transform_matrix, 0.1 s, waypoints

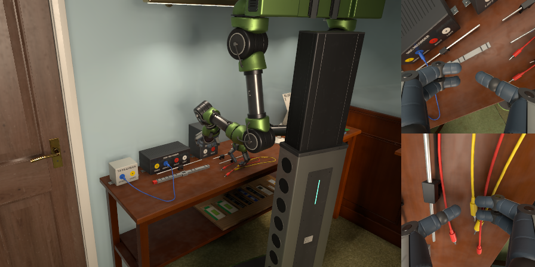R 385 36 16, 3 3 -100, -87 -49 -4, 20, tips 0 -19 130, 12 18 131, -12 18 130. L 378 253 159, 40 11 -91, -36 -90 -26, 21, tips 0 19 130, 12 -18 130, -12 -19 131. Base. Camera -979 873 820, 85 -37 -37, -39 -92 2
right matrix: 0.490 -0.871 0.035 0.385 -0.872 -0.489 0.027 0.036 -0.007 -0.044 -0.999 0.016; gripper: 0.020; thumb: 0.000 -0.019 0.130; index: 0.012 0.018 0.131; middle: -0.012 0.018 0.130
left matrix: 0.845 -0.356 0.398 0.378 -0.428 -0.898 0.106 0.253 0.320 -0.260 -0.911 0.159; gripper: 0.021; thumb: 0.000 0.019 0.130; index: 0.012 -0.018 0.130; middle: -0.012 -0.019 0.131
base: 0.000 0.000 0.000

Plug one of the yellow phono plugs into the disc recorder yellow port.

right matrix: 0.487 -0.872 0.040 0.384 -0.873 -0.487 0.023 0.037 -0.001 -0.046 -0.999 0.009; gripper: 0.021; middle: -0.012 0.019 0.131
left matrix: 0.841 -0.363 0.401 0.378 -0.435 -0.895 0.102 0.253 0.321 -0.260 -0.911 0.159; index: 0.012 -0.019 0.130
base: 0.000 -0.001 0.000
